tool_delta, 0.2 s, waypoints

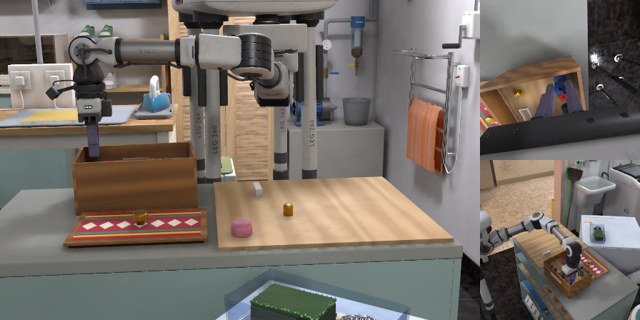R -337 280 1315, 0 100 1, -14 -1 99, 20. Base. Camera 390, 0 23 97, 100 2 0

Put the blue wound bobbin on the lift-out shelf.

R500500501500500500481 B500500500
